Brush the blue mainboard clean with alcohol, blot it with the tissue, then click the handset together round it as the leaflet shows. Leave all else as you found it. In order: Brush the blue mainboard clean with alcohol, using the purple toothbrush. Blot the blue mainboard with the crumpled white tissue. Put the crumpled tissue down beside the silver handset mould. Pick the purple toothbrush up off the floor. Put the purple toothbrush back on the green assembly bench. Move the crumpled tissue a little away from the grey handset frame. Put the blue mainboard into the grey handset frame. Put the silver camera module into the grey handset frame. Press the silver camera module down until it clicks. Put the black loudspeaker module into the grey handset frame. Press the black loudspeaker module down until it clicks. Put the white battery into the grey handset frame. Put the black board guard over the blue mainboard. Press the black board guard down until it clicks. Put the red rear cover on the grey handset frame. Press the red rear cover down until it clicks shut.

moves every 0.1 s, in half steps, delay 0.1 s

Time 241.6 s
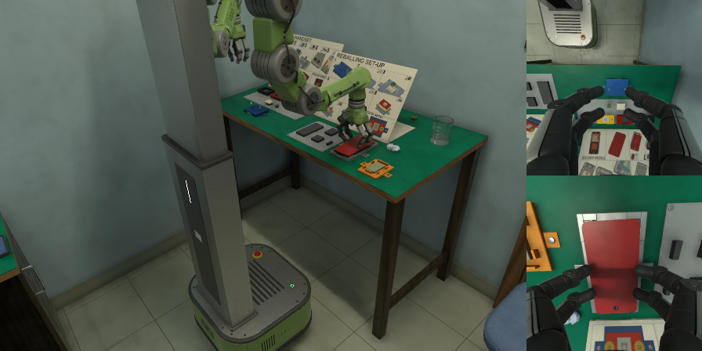C533 R576683584500600500440500580052t519464636i518532632m482533633r482467634e521612531 L465621681501600500441501581029t518523646i518477646m482478646r482523646e449586611

hold
Rt500502498
Rt500504496
Rt500502500i500496499m500497499r500503499
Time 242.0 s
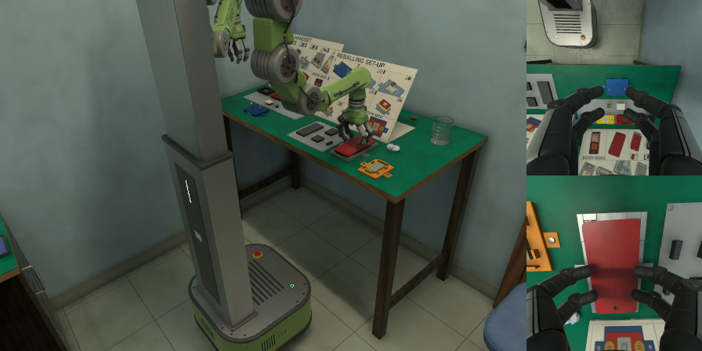C533 R576683584500600500440500580050t519466634i518531631m482531631r482469630e521612531 L465621681501600500441501581029t518523646i518477646m482478646r482523646e449586611

Rt499500500i500499500m500500499r500500501
R500500497t500501500i500498500m500499500r500501500
R500506497t500502497i500502500m500501500r500499500
R499512499r500499500
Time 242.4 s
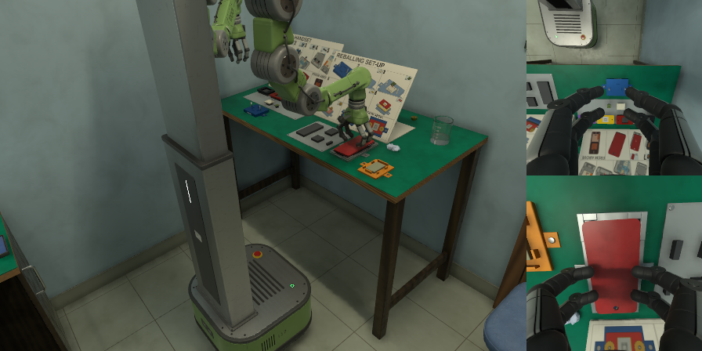C533 R576683584500600500440500580046t518468633i518529630m482530630r482470631e521612531 L465621681501600500441501581029t518523646i518477646m482478646r482523646e449586611

R499516499m500501500
R499518499
R500512497
R500506497
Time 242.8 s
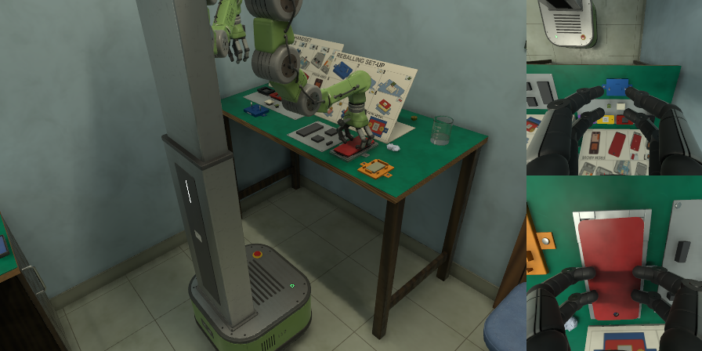C533 R576687584500600500440500580046t518469630i518531630m482531630r482469631e521612531 L465621681501600500441501581029t518523646i518477646m482478646r482523646e449586611

R499504499500504500500
R499504499500506500500
Ri500500501
hold
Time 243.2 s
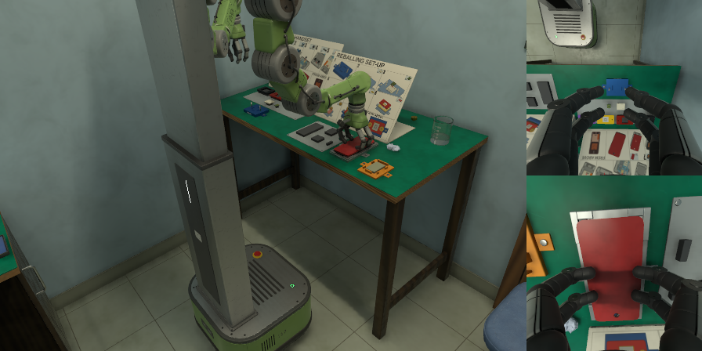C533 R576687584500600500442500581046t518469630i518531630m482531630r482469630e521612531 L465621681501600500441501581029t518523646i518477646m482478646r482523646e449586611

Rm500501501
hold
hold
R499504496500502500500
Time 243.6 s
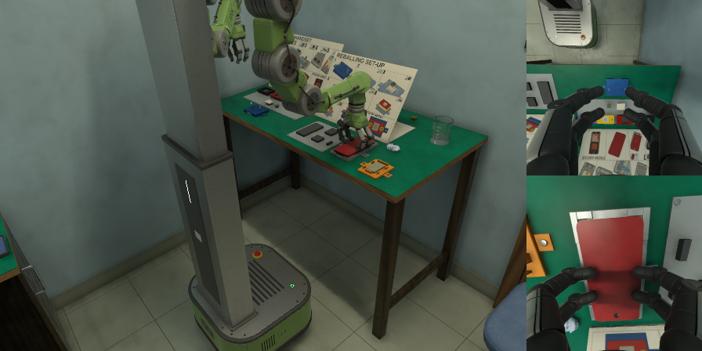C533 R576687584500600500442500582046t518469630i518531630m482531630r482469630e521612531 L465621681501600500441501581029t518523646i518477646m482478646r482523646e449586611

Ri500500501m500501501
R497504497500502500500r500499501
R497504497500502500500
hold
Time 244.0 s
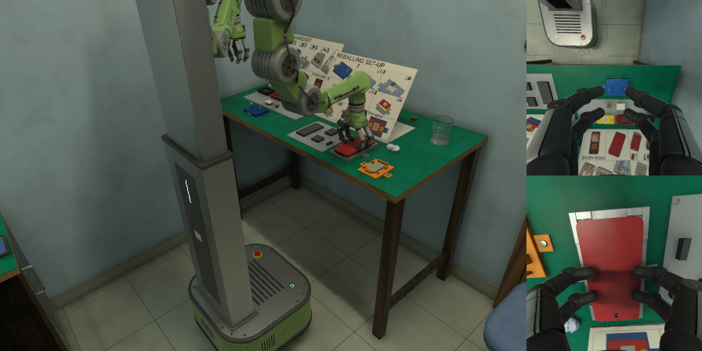C533 R576687584500600500443500582046t518469630i518531630m482531630r482469630e521612531 L465621681501600500441501581029t518523646i518477646m482478646r482523646e449586611

Rm500501501
hold
Ri500501502r500499502
hold
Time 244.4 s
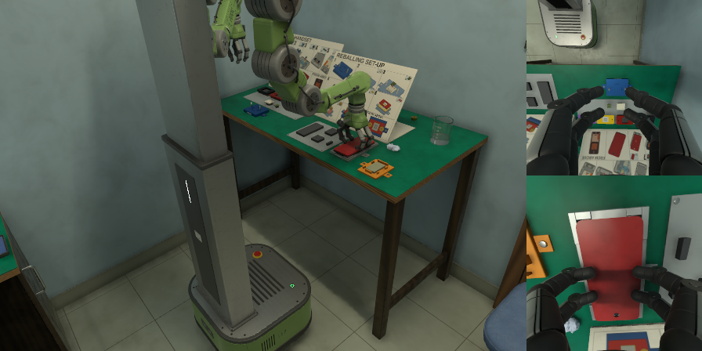C533 R576687584500600500443500582046t518469630i518531630m482530630r482469630e521613531 L465621681501600500441501581029t518523646i518477646m482478646r482523646e449586611

hold
R499510496m500502501
R499514496
R498522494
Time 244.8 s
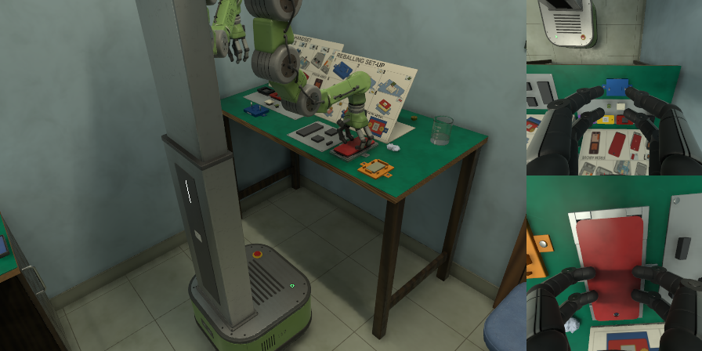C533 R576687584500600501443500582046t518469630i518531631m482531631r482469631e521612531 L465621681501600500441501581029t518523646i518477646m482478646r482523646e449586611

R496528496
R498530494
R498532494t500500501r500500502
Ri500502503
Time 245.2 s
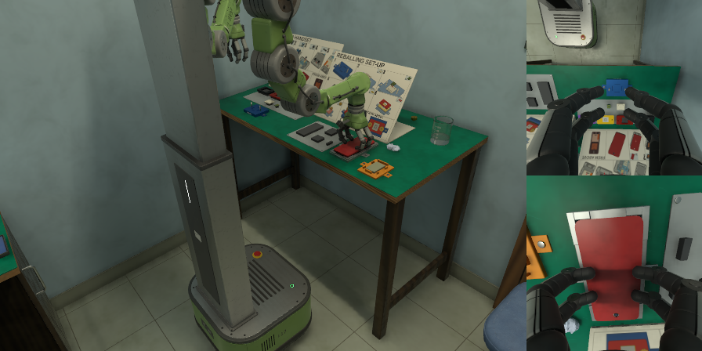C533 R576687584501600501444500583046t518469630i518530629m482531630r482468630e521612531 L464621681501600500441501581029t518523646i518477646m482478646r482523646e449586611

hold
Rr500500503
Rt500500502m500502503
R498528494t500498504i500505506m500505505r500497506
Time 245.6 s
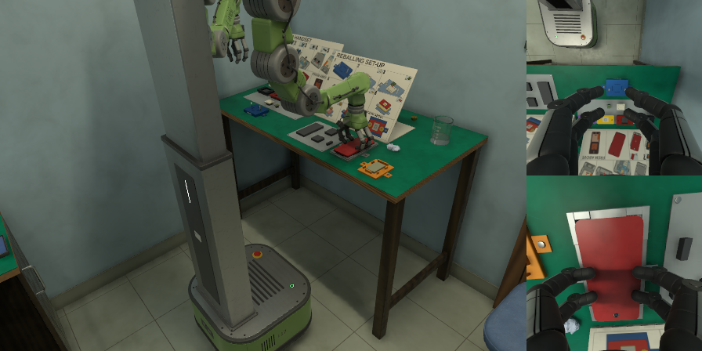C533 R576687584501600501444500583046t518469630i518531629m482531630r482468630e521613531 L464621681501600500441501581029t518523646i518477646m482478646r482523646e449586611

R496518493497498503500t500492510i500513514m500513513r500490514
R496504493497496503500t500484516i500521520m500520519r500482520
R493492493499494501500t500480515i500522518m500523517r500480518
R492490491499492501500i500525511m500523510r500477511
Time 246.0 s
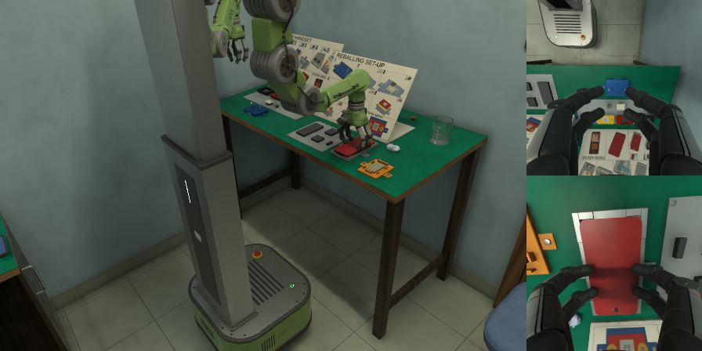C533 R576684584501600501442500581058t518459642i518533643m482537643r482467643e521612531 L465621681501600500441501581029t518523646i518477646m482478646r482523646e449586611

R492500491t500496502i500522504m500510502r500479504
R495504491i500504498m500498498r500480500
Rt500502499i500496497m500495498r500498497
Rt500500499i500494497m500496498r500504497
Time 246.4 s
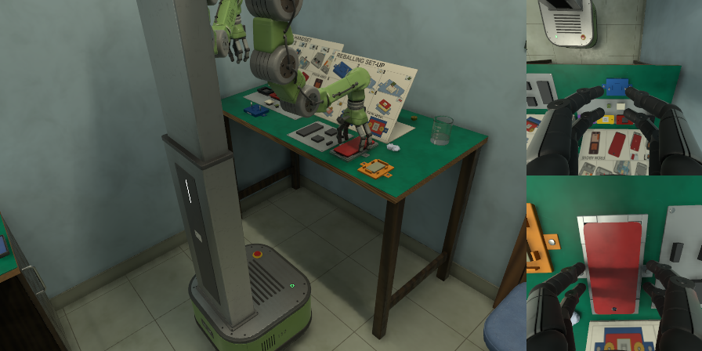C533 R575683583500600500440500580087t518451647i518553649m482552648r482445650e520613530 L466621681500600500441501581029t518523646i518477646m482478646r482523646e449586611

R497496497r500506497
R499498499
R500506500
R500512500
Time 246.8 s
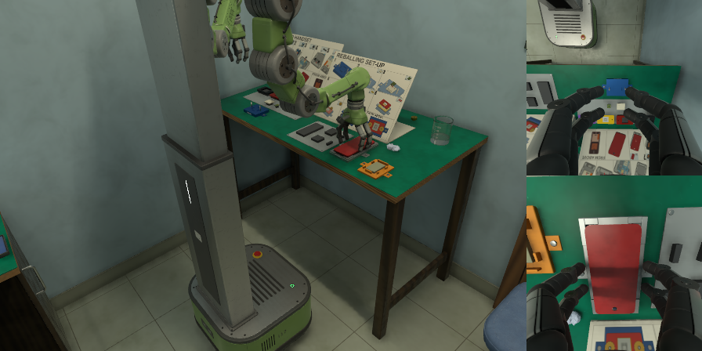C533 R575683583500600500440500580082t518451647i518549647m482549647r482451647e519612530 L465621681501600500441501581029t518523646i518477646m482478646r482523646e449586611

R499512499
R499510499
R500506497
hold
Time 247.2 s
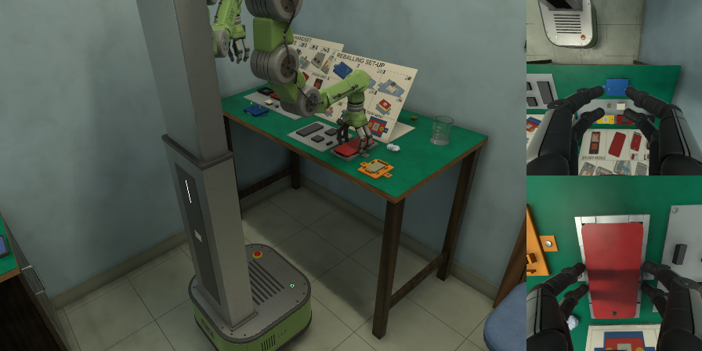C533 R575685583500600500440500580082t518451647i518549647m482549647r482451646e520613530 L465621681501600500441501581029t518523646i518477646m482478646r482523646e449586611

hold
hold
R499500499t500501500i500497500m500498500r500503500
Rt500503500i500495500m500495500r500506500
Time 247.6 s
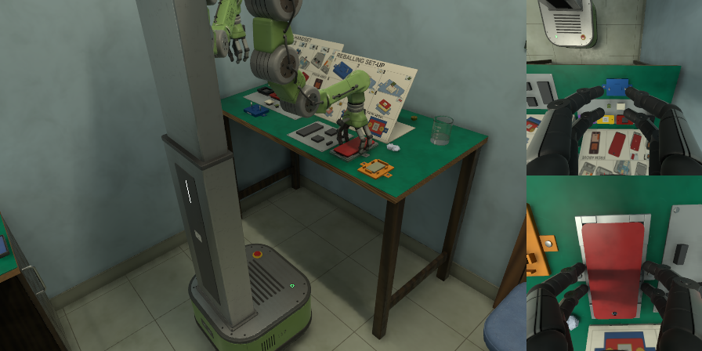C533 R575685583500600500440500580082t518451647i518549647m482549647r482451646e520613530 L465621681501600500441501581029t518523646i518477646m482478646r482523646e449586611

Rr500506499
Rt500503500i500496499m500495499
Rt500503500i500500499m500500499r500500501
Ri500501500m500501500r500499501
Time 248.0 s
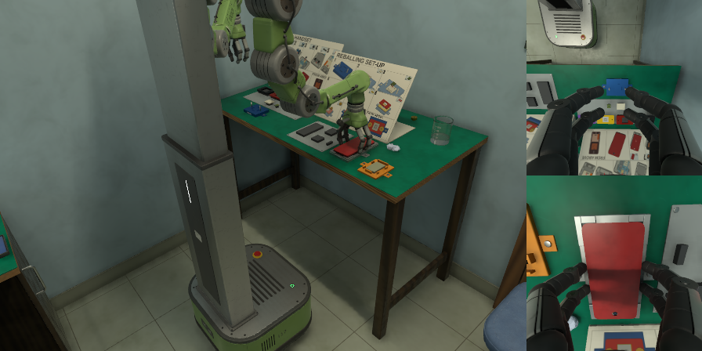C533 R575686583500600500440500580077t518454646i518546647m482546647r482455646e520613530 L465621681501600500441501581029t518523646i518477646m482478646r482523646e449586611

Rt500499500i500497500m500497500r500504500
Rt500503500i500491500m500492500r500510499
Rt500507500i500486500m500486500r500515498
R499498499t500508499i500486499m500486499r500515497
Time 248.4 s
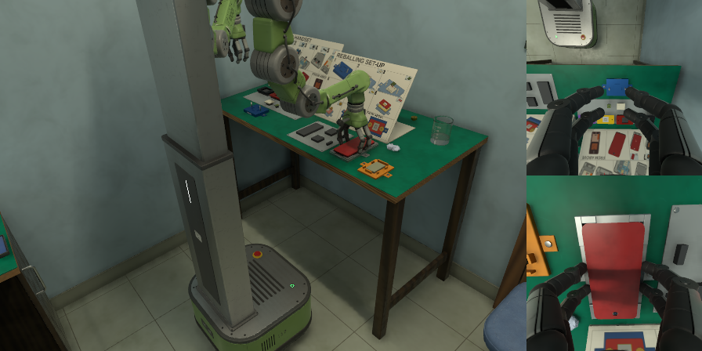C533 R575686583500600500440500580074t518455647i518545646m482545646r482456646e520613530 L465621681501600500441501581029t518523646i518477646m482478646r482523646e449586611

R499496499t500509499i500485499m500485499r500517497
hold
R499494499t500508500i500486499m500486499r500515498
Rt500507500i500487499m500487499
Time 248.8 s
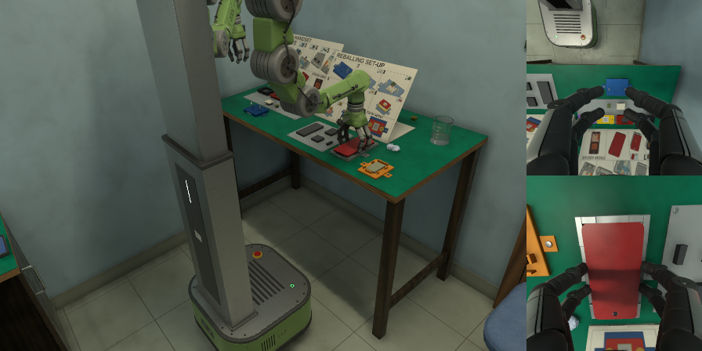C533 R575685583500600500440500580072t518457646i518544646m482544647r482457645e520613530 L465621681501600500441501581029t518523646i518477646m482478646r482523646e449586611

Rr500514498
hold
hold
hold
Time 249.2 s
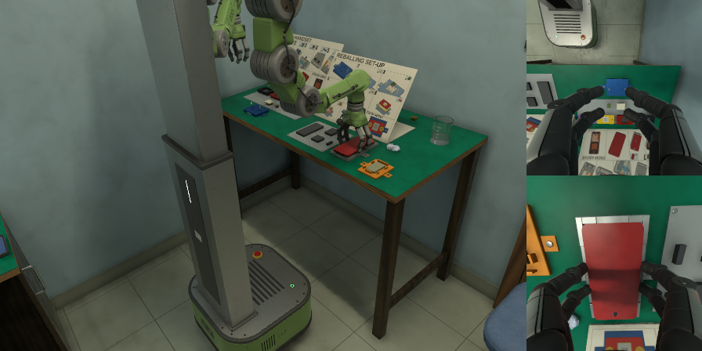C533 R575685583500600500440500580072t518456647i518544646m482544647r482457645e520613530 L465621681501600500441501581029t518523646i518477646m482478646r482523646e449586611

hold
R500500497
hold
R499502499
